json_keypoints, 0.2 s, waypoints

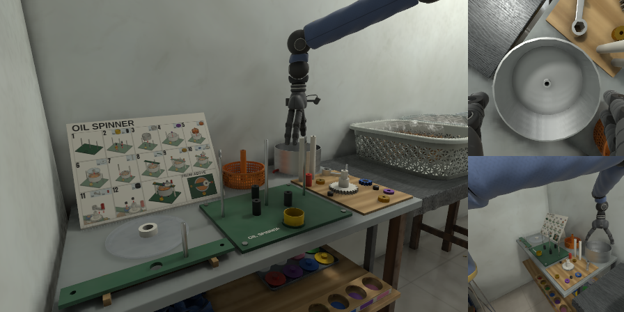R 880 -486 142, 0 0 -100, -23 97 0, 152, tips 0 -93 177, 15 91 179, -15 91 179. Base. Camera 348 505 353, 65 -72 -25, -75 -66 -4
{"arm": {"points": [881.0, -485.8, 262.1, 899.9, -570.3, 142.4, 860.9, -402.5, 141.8], "thumb": [0.0, -92.6, 176.6], "index": [15.2, 91.0, 178.5], "middle": [-15.2, 90.8, 178.7]}, "base": [0.0, 0.0, 0.000]}

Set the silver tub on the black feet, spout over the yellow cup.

{"arm": {"points": [880.1, -485.9, 246.0, 899.9, -570.9, 126.8, 861.1, -403.0, 125.2], "thumb": [0.0, -92.7, 176.8], "index": [15.2, 90.9, 178.6], "middle": [-15.2, 90.3, 178.9]}}
